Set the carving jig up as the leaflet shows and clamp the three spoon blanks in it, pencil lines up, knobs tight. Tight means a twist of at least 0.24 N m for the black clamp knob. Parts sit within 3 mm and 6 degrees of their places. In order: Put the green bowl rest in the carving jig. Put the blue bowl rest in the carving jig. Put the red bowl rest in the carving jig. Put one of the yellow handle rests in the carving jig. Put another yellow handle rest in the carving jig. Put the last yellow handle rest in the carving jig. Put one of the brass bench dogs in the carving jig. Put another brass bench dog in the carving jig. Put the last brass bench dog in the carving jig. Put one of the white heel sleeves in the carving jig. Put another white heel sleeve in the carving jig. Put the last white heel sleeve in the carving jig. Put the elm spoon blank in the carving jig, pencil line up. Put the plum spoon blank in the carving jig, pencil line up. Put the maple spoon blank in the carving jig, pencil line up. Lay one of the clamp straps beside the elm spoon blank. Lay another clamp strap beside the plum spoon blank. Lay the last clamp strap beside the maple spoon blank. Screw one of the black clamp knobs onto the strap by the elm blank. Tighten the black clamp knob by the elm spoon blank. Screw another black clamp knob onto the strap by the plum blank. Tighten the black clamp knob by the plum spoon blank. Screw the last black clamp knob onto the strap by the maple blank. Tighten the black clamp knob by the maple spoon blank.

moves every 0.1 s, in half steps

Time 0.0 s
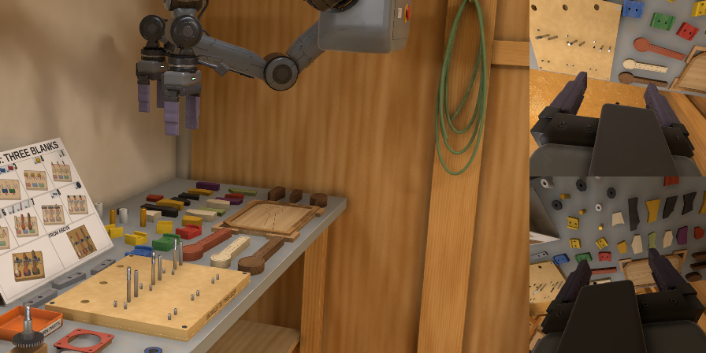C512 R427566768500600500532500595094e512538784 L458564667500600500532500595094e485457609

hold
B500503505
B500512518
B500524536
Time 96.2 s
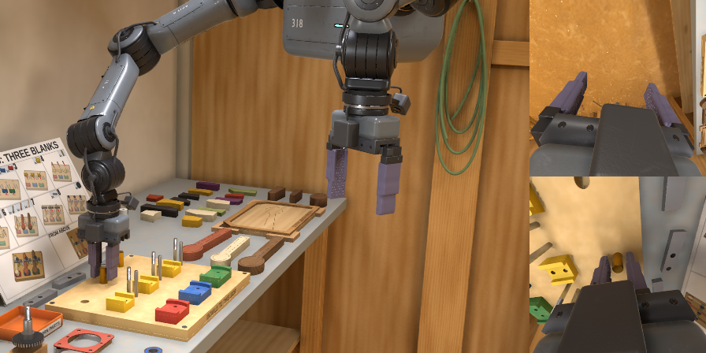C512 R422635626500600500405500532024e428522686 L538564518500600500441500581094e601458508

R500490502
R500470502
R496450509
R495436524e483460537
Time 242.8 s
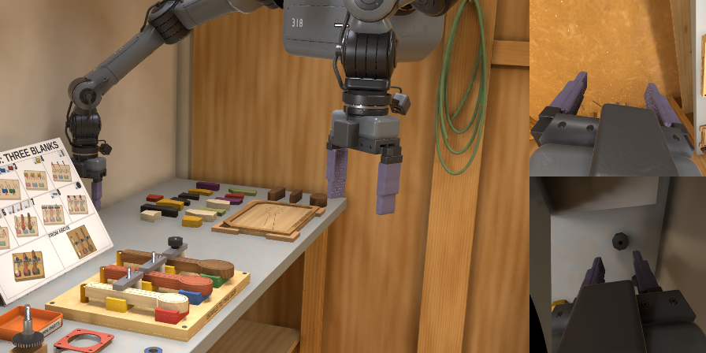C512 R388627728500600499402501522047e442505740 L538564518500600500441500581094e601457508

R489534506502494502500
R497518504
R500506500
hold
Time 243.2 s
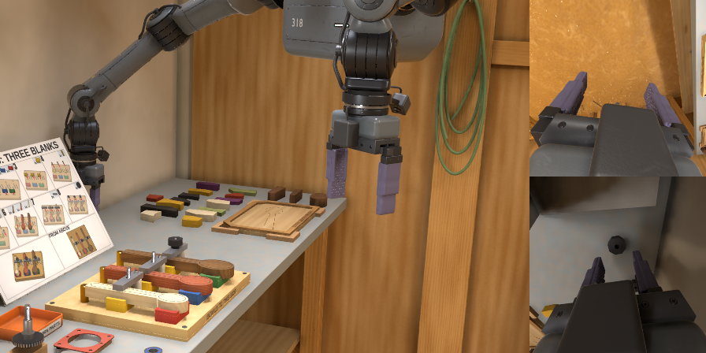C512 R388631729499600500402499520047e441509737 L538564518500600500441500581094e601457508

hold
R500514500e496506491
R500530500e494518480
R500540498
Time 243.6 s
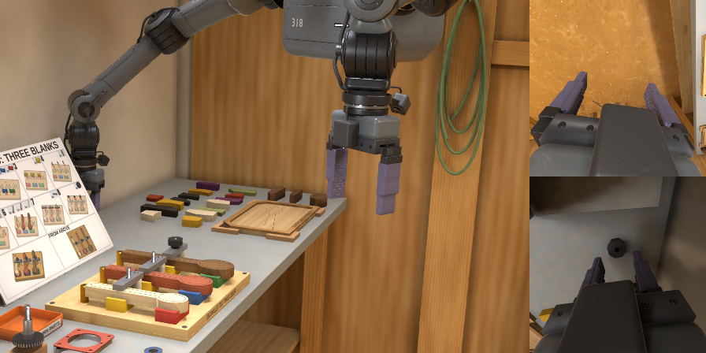C512 R388635729499600500402499520047e441511735 L538564518500600500441500581094e601457508

R502542500500498500500
R500536500
R500524500
R500512500
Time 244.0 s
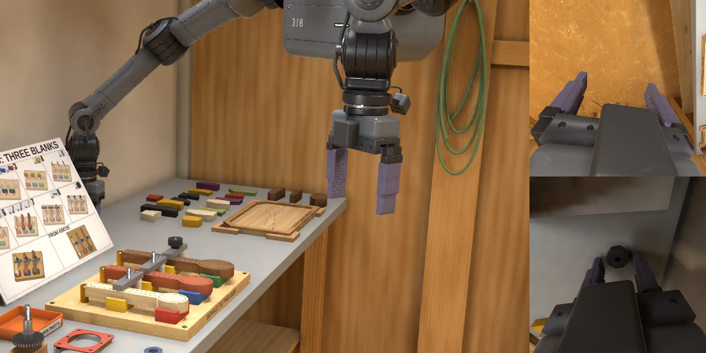C512 R388642729499600500402499519047e440518729 L538564518500600500441500581094e601457508

hold
hold
R500500500500500500460
R500500500500500500460
R500500500500500500460
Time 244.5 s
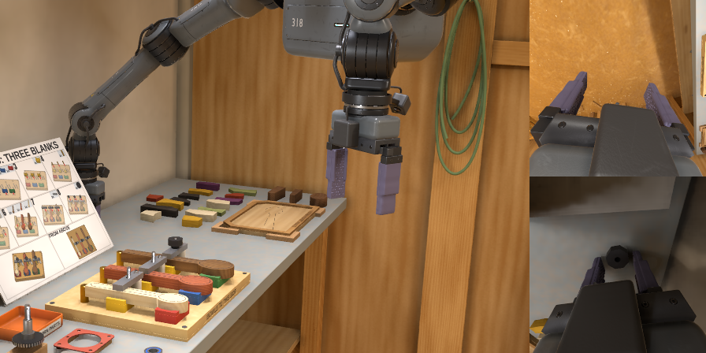C512 R388642729499600500402499519041e440518729 L538564518500600500441500581094e601457508

hold
R500500500500500500466
hold
R500496500
R502480500
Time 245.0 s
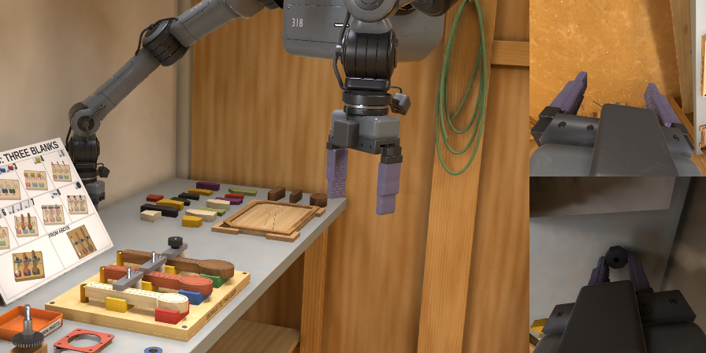C512 R388642729499600500402499519033e440518729 L538564518500600500441500581094e601457508

R506466499500496500500
R525468499500484500500
R548480493500472500500
R560484487500466500500
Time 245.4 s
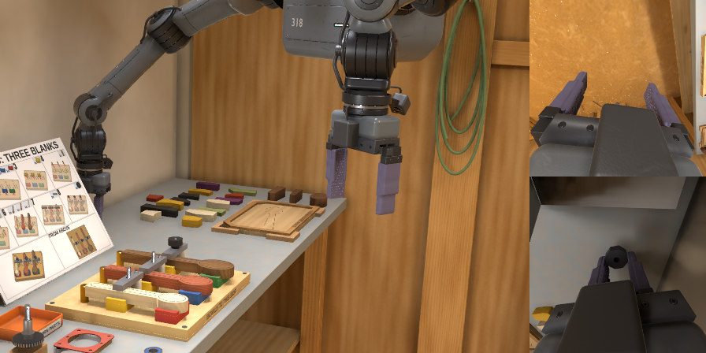C512 R394636728499600500400499508033e442509738 L538564518500600500441500581094e601457508

R559480479500464498500
R557478470500462498500
R554480466498462500500
R550480461498462500500
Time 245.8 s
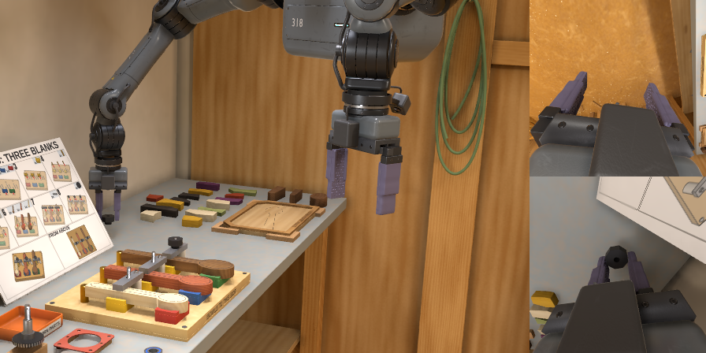C512 R406631722499600500402499479033e445501744 L538564518500600500441500581094e601457508

R545478458500462500500
R542478453500462500500
R540478451500462500500
R539480448500464498500
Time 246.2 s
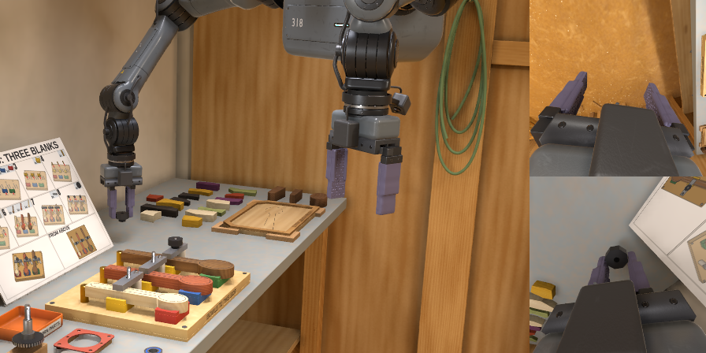C512 R416626712499600500412499452033e446497746 L538564518500600500441500581094e601457508

R535480448500464498500
R531478445500462500500
R531478445500462500500
R530480443500462500500
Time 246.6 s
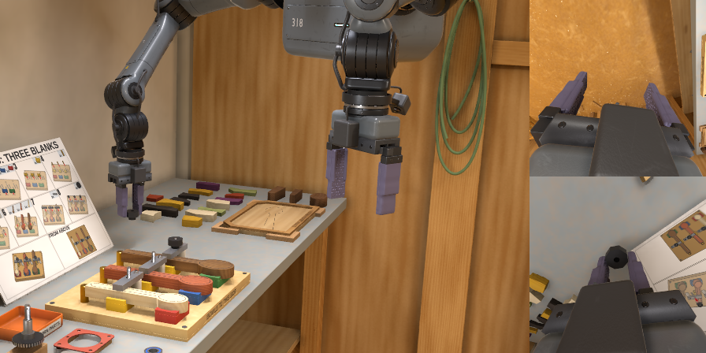C512 R422622702499600500427500432033e445496746 L538564518500600500441500581094e601457508

R528482442500462500500
R526480440500462500500
R526480440500462500500
R526482442500464500500
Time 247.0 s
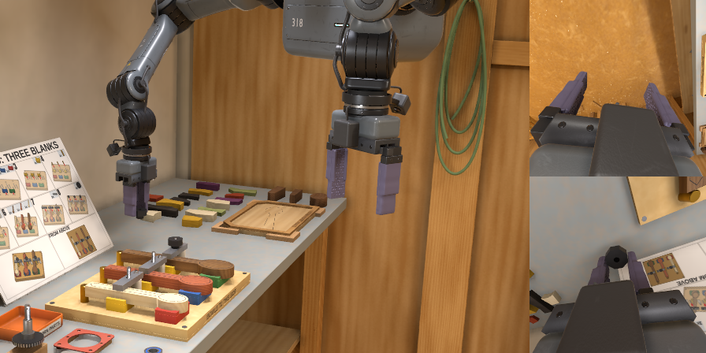C512 R429617687499600500453500412033e443500743 L538564518500600500441500581094e601457508

R524482439500464498500
R522482439500462498500
R520482439500462500500e480522468
R522484439500462500500
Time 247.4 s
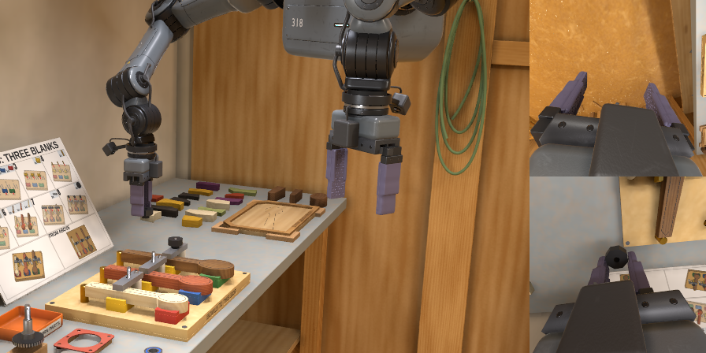C512 R434614675500600500477500403033e440505737 L538564518500600500441500581094e601457508

R520484437500462500500
R520484437500462500500
R517484436500464500500
R517486436500464500500
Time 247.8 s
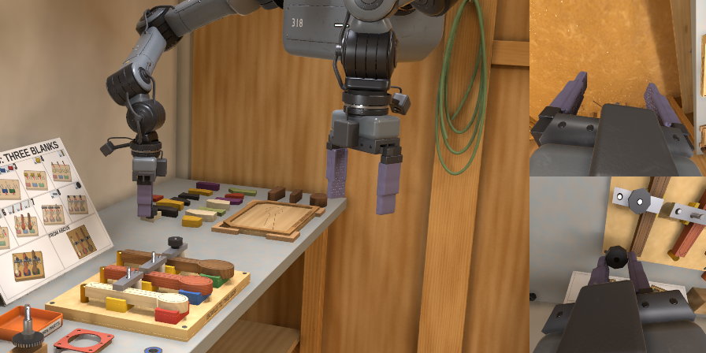C512 R438610660499600499509500400033e436511728 L538564518500600500441500581094e601457508

R517488436502462500500
R516488438502462500500
R517488436500464500500e474508434
R517490436500462500500e467492428
